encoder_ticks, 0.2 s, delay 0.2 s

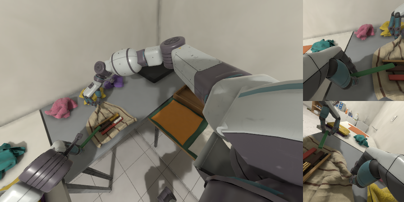R joints 109 38 -103 76 136 -51 -73, 787 -103 863, -4 15 -99, 3 99 14, 0, tips 21 47 154, 30 63 155, 6 60 154. L joints 69 48 -69 136 17 -95 106, 564 97 859, 13 -24 -96, -89 -45 0, 11, tips 22 -41 154, 30 -72 155, 5 -73 155. Torso joints 453. Base. Head -45 48. Camera 185 -55 1409, 47 -47 -74, -71 -71 0
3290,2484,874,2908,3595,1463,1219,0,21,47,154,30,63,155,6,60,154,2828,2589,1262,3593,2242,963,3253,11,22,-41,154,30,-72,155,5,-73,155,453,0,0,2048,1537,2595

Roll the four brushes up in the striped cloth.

3286,2430,860,2808,3623,1395,1209,0,24,69,146,29,48,149,7,54,151,2830,2589,1264,3594,2244,962,3253,0,23,-58,148,29,-60,151,6,-68,153,452,0,0,2048,1538,2595
